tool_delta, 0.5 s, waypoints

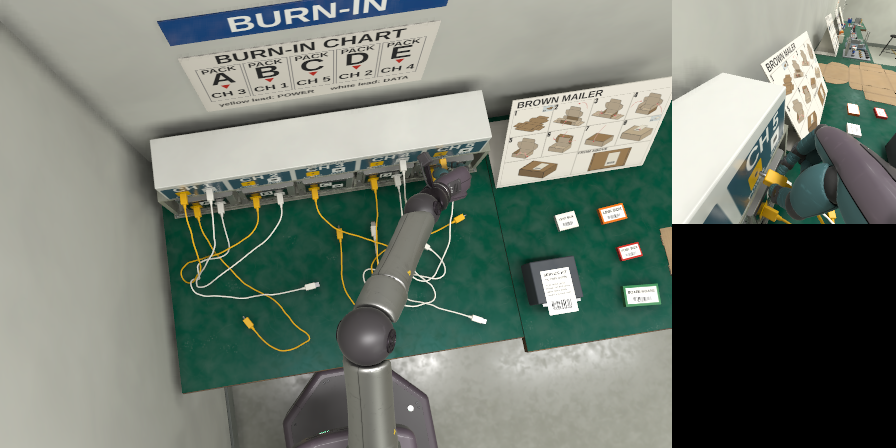R 273 1380 407, -12 84 53, 98 0 21, 3, tips 17 34 124, 17 60 126, 7 45 62, -10 43 56, -22 41 51. Base. Camera 1581, 0 98 19, 100 0 0

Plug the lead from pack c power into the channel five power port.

R509499505500500506497t502515495i502485495m500500500r500499500l501499500 B500500500
